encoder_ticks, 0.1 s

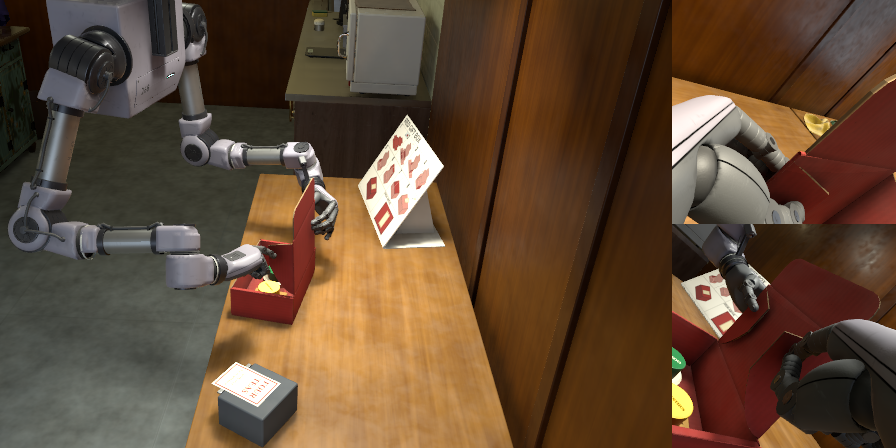R joints -14 26 113 86 -53 -73, 408 -192 928, 37 44 -82, 36 75 56, 0, tips 32 78 94, 26 109 122, 5 40 64, -11 37 58, -27 36 54. L joints 0 1 99 72 -65 8, 460 40 962, -17 -95 -26, -99 17 2, 5, tips 15 -35 123, 21 -55 124, 5 -56 124, -12 -61 121, -36 -83 109. Torso joints 561. Base. Camera 849 -1350 1763, -20 85 -49, 97 25 5
1883,2349,3338,3029,1446,1216,0,32,78,94,26,109,122,5,40,64,-11,37,58,-27,36,54,2046,2054,3180,2865,1307,2143,5,15,-35,123,21,-55,124,5,-56,124,-12,-61,121,-36,-83,109,561,0,0,2048

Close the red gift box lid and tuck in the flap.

1857,2358,3344,3042,1465,1198,0,32,78,94,27,111,121,5,39,64,-11,37,59,-27,36,54,2016,2059,3193,2907,1336,2042,0,17,-52,116,20,-44,120,5,-52,122,-12,-59,121,-36,-82,109,561,0,0,2048
